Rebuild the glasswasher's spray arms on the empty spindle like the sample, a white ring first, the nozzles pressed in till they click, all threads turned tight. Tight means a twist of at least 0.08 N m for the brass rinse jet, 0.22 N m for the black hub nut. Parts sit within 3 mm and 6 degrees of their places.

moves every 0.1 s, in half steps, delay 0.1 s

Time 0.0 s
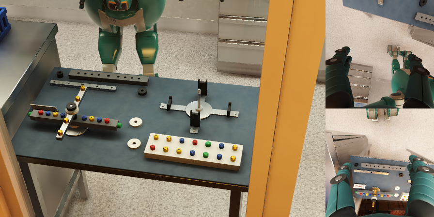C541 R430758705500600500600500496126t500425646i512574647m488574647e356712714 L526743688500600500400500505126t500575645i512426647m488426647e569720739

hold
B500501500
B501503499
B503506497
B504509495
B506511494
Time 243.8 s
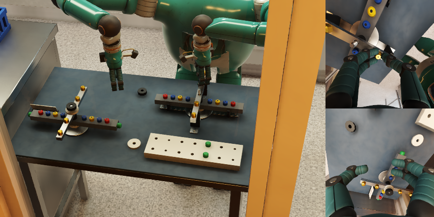C541 R447783614500600501514501401047t500467629i512532631m488531631e402728674 L521796631499600500494500600005t500511645i512490645m488488645e590732598

L501498496500604500500
L501498496498600501500e503512497
L498500501500478500500t500480490m500512495
hold
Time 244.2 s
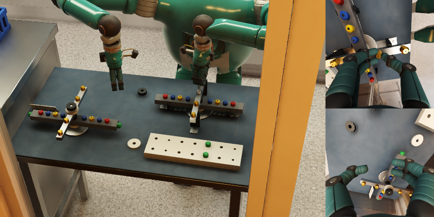C541 R447783614500600501514501401047t500467629i512532631m488531631e402728674 L522796631499600500537500593006t500512645i512488646m488490645e590734598

hold
hold
hold
L499500498500522500500
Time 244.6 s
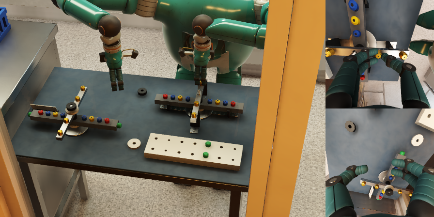C541 R447783614500600501514501401047t500467629i512532631m488531631e402728674 L522796631500600501522500597006t500511645i512488646m488489645e590734598

L501500496498542501500
L499502496498534501500
hold
Li500517493m500510496
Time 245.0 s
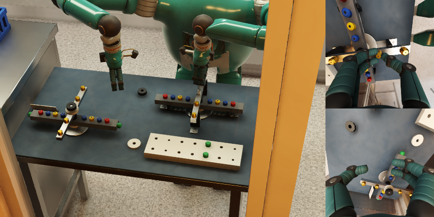C541 R447783614500600501514501401047t500467629i512532631m488531631e402728674 L522796631499600500542500591005t500511645i512488646m488490645e590735598

hold
L499500496500502500500
L499500496500514500500
L499502496500526500500
L499502498500520500500i500518492m500509496
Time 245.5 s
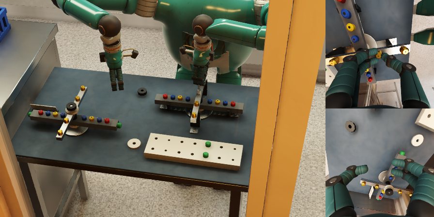C541 R447783614500600501514501401047t500467629i512532631m488531631e402728674 L522796631500600500548500588005t500511645i512488646m488491645e590736597

hold
hold
L500500500500500500500
hold
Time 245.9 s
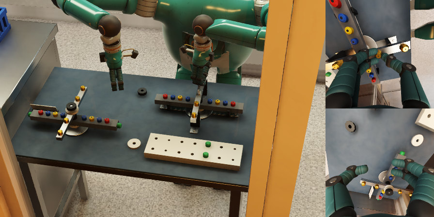C541 R447783614500600501514501401047t500467629i512532631m488531631e402728674 L522796631500600500553500585005t500511645i512487646m488491645e590736597

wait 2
Lt500483492i500516493m500507497
L499500498t500493497i500507498m500503499
L499500498500502500500t500501500i500499500m500499500
Lt500502500i500498500m500498500
Lt500503500i500497500m500496500
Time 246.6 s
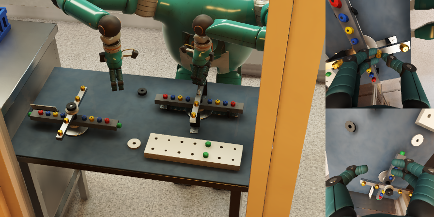C541 R447783614500600501514501401047t500467629i512532631m488531631e402728674 L522796630500600501553500585008t500513645i512486647m488491645e590736597

L497502499t500503500i500497500m500496500
hold
Lm500498500
hold
hold
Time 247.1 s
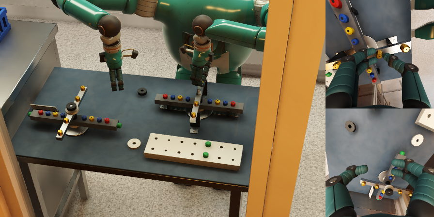C541 R447783614500600501514501401047t500467629i512532631m488531631e402728674 L521796630500600501553500585015t500516645i512483647m488486645e590736597

L500498500t500501499m500498500
L502484499498500501500t500502500i500499500m500497501
L501466496497498503500m500497501
L503460471492490513500t500502501m500497501
L503468442485480524500
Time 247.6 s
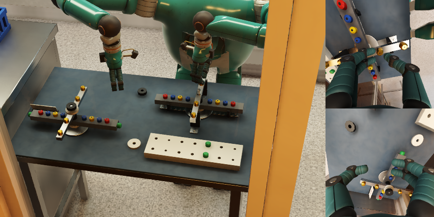C541 R447783614500600501514501401047t500467629i512532631m488531631e402728674 L521790628495600497551505586019t500518645i512482647m488483646e593733598

L504478416482472534500
L504488403482470540500t500501500e599510516
L504494397484470544500e597522521
L505498394486470543500e591530523
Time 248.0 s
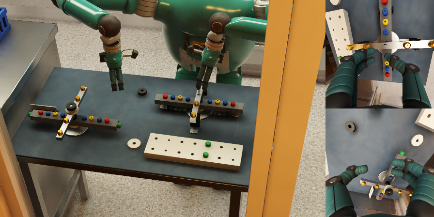C541 R447783614500600501514501401047t500467629i512532631m488531631e402728674 L522787608470594481527527592020t500519645i512482647m488482646e612735601

L505502394486470545500
L503506395487472547500
L502516397490474550500
L502526397493476551500
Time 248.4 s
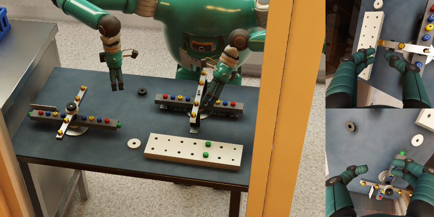C541 R447783614500600501514501401047t500467629i512532631m488531631e402728674 L522788584446577465496539592021t500520645i512482647m488482646e629745607

L503544406495476551500
L502562421496478550500
L501566449496484544500
L500558477499490532500
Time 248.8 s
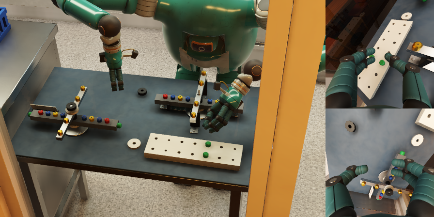C541 R447783614500600501514501401047t500467629i512532631m488531631e402728674 L522798567430554454468535588021t500520645i512482647m488482646e637761612

L499540492498494520500
L499522498500498511500
L500510500
hold
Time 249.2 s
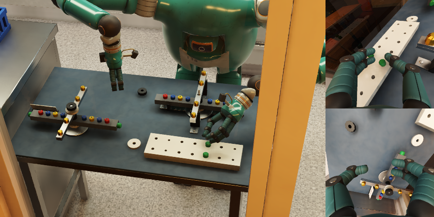C541 R447783614500600501514501401047t500467629i512532631m488531631e402728674 L523804566426546452463532587021t500520645i512482647m488482646e638769614

L498502501
hold
hold
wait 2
L501512502
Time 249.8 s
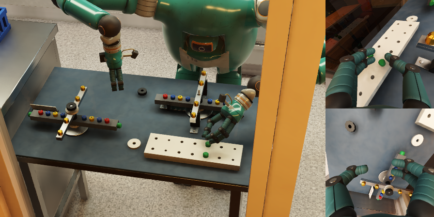C541 R447783614500600501514501401047t500467629i512532631m488531631e402728674 L522804566426547452463532587021t500520645i512482647m488482646e638769614

L501522502
L500526500
L500522500t500496500i500505500m500503500e498512501
L500516500t500495500m500504500e497506499
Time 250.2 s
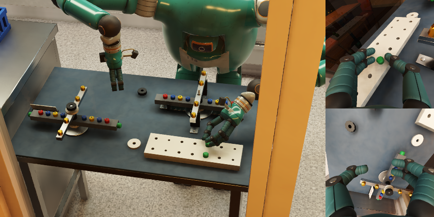C541 R447783614500600501514501401047t500467629i512532631m488531631e402728674 L522809566426547452463532587020t500519645i512482647m488482646e638772614

L500510500t500495500i500506500e497504499
L500506500t500499500i500501500m500499500e498504501
Lt500497499i500503499m500503499e498502501
L501504497499498498500t500494497i500505497m500507497
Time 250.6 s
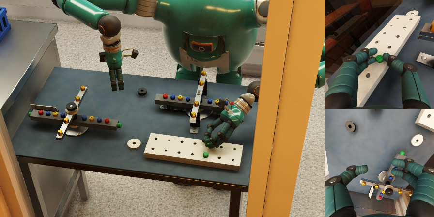C541 R447783614500600501514500401047t500467629i512532631m488531631e402728674 L522810567426546452463532587013t500515645i512487647m488483647e638772614

Lt500492496i500507497m500509497
hold
L500502500t500493498i500504499m500510497
hold
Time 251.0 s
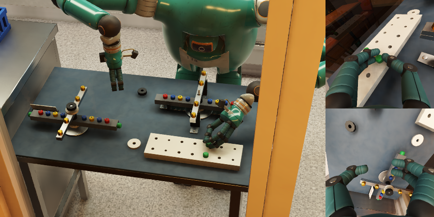C541 R447783614500600501514501401047t500467629i512532631m488531631e402728674 L522810566426547451463532587007t500512644i512493644m488484646e638773614

L500498500
L500488500m500511497
L500474500t500495498
L503466501503500501500t500498500i500497502m500508498
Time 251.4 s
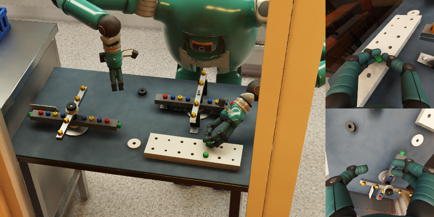C541 R447783614500600501514501401047t500467629i512532631m488531631e402728674 L522808566426547451463532587006t500512644i512495644m488484647e638771614

L506468504510498503500t500499500i500496502m500507498
L517478513526490508500
L531484521544482512500t500497499m500506498
L542490528556478514500
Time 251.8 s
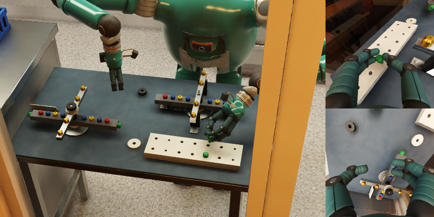C541 R447783614500600501514501401047t500467629i512532631m488531631e402728674 L526803569427552455455514588009t500514645i512491645m488484647e641765615

L543492532558476514500
L545494531560474513500e528458526
L545496531559472511500e526458527
L545496531558468509500e525464527
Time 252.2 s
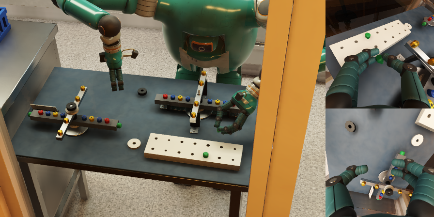C541 R447783614500600501514501401047t500467629i512532631m488531631e402728674 L536801576429562466440472575009t500514645i512491645m488484647e648756621

L545498531558468507500e525464527
L545500533559468505500
L545500533558466501500
L545496531555464500500
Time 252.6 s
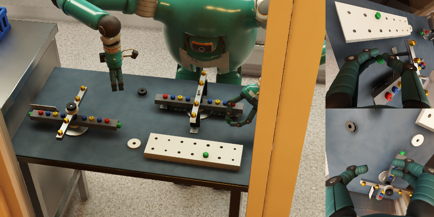C541 R447783614500600501514501401047t500467629i512532631m488531631e402728674 L546801583433571478427444539009t500514645i512491645m488484647e652749627

L545498531555462500500
L545502531554460498500
L545504531554460496500
L543504532550460493500
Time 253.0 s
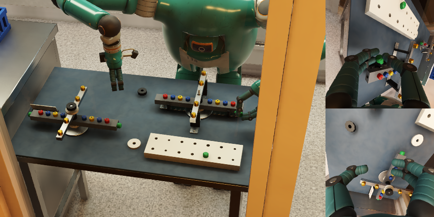C541 R447783614500600501514501401047t500467629i512532631m488531631e402728674 L555802590439578490422438492009t500514645i512491645m488484647e656744633

L545506531550458491500
L545508531551458488500
L544512529548458487500
L542518528548456485500
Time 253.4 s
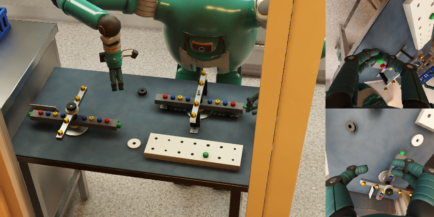C541 R447783614500600501514501401047t500467629i512532631m488531631e402728674 L565803597446584502427455448009t500514645i512491645m488484647e658740638

L539524527545456484500
L528526520537462485500
L517526511530470487500
L508520504518480491500
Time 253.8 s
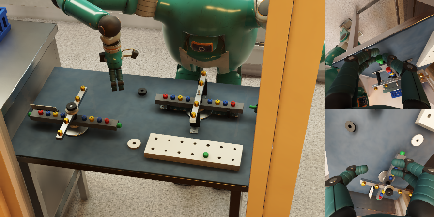C541 R447783614500600501514501401047t500467629i512532631m488531631e402728674 L571809602453587513443481420009t500514645i512491645m488484647e658741638

L503512501509490495500
L501506502503496497500
hold
hold
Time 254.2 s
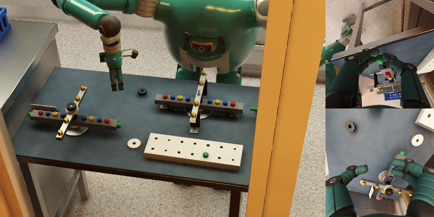C541 R447783614500600501514501401047t500467629i512532631m488531631e402728674 L572811602455588514447486416009t500514645i512491645m488484647e658742637

hold
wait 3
L485500501503496501500
L473498503503494501500
L472498504500494500500
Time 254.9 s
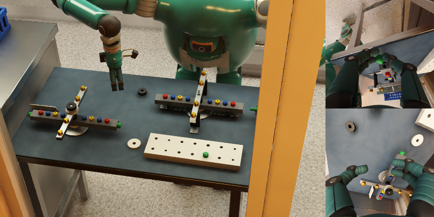C541 R447783614500600501514501401047t500467629i512532631m488531631e402728674 L570811602454588514448487415009t500514645i512491645m488484647e657743635

L478498504500496500500
L484498503
L488500502
L488500502
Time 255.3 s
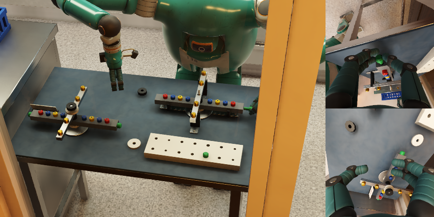C541 R447783614500600501514501401047t500467629i512532631m488531631e402728674 L566810603454588513450487414009t500514645i512491645m488484647e656744633

L486500503
L491500503m500507498
Lt500497499m500506498
hold
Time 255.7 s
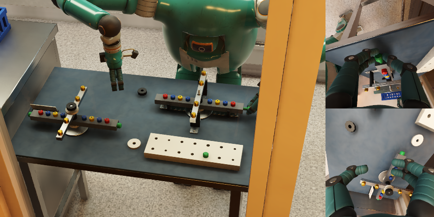C541 R447783614500600501514501401047t500467629i512532631m488531631e402728674 L564810603454588514450487414009t500514645i512491645m488484647e655745632

hold
L496500501
L494500500
L492500501
L490500501i500501500m500507498
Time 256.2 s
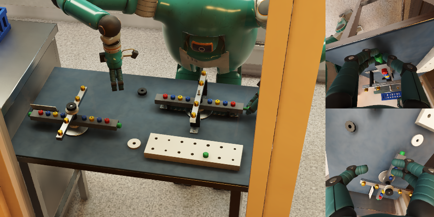C541 R447783614500600501514501401047t500467629i512532631m488531631e402728674 L563810603454588514450487414009t500514645i512491645m488484647e655746631

Lt500496498i500502499m500508497
Lt500495498m500509497
L500498500t500494497i500503498m500510496
L504498499t500495498i500503499m500508497
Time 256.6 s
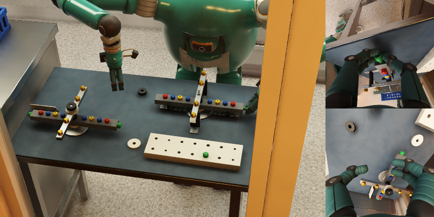C541 R447783614500600501514501401047t500467629i512532631m488531631e402728674 L562810604454588514450487414009t500513645i512491645m488484647e655746631

Lt500498499i500501500m500502499
L502500499t500501500i500498501m500499500
Lt500502500i500497500m500498500
Lt500503500i500495500m500497500
Lt500504500i500494500m500496500
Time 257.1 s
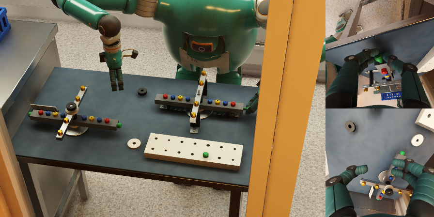C541 R447783614500600501514501401047t500467629i512532631m488531631e402728674 L563810603454588514450487414012t500515645i512490645m488483647e655746632

Lt500506500i500491501m500495500
Li500492501m500498500
Li500494501
hold
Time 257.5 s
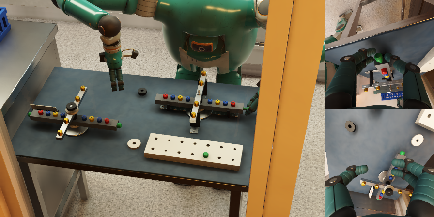C541 R447783614500600501514501401047t500467629i512532631m488531631e402728674 L563810604454588514450487414024t500521645i512482646m488479647e655746632

hold
hold
L514500497
L527500497
